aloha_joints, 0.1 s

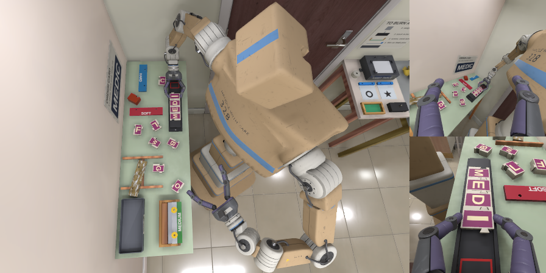R joints -26 59 -34 56 -22 48 92, 103 -452 34, 35 61 -71, 87 -50 0, 55, tips 0 -36 146, 0 35 146. L joints 9 48 -13 126 -51 26 165, 279 97 437, 3 -100 -7, -91 -6 42, 126, tips 0 75 146, 0 -74 147. Torso joints 737. Base. Camera 389 160 1258, -23 -23 -95, -83 55 7
[0.165, 0.833, -0.231, 2.207, -0.898, 0.457, 2.882, 1.00, 0.000, 0.075, 0.146, 0.000, -0.074, 0.147, -0.451, 1.025, -0.596, 0.986, -0.381, 0.832, 1.598, 0.44, 0.000, -0.036, 0.146, 0.000, 0.035, 0.146, 0.737, 0.000, 0.000, 0.000]

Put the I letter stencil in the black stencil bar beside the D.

[0.165, 0.833, -0.232, 2.207, -0.898, 0.458, 2.882, 1.00, 0.000, 0.075, 0.146, 0.000, -0.074, 0.147, -0.443, 1.021, -0.603, 0.978, -0.383, 0.832, 1.596, 0.33, 0.000, -0.035, 0.146, 0.000, 0.033, 0.146, 0.737, 0.000, 0.000, 0.000]
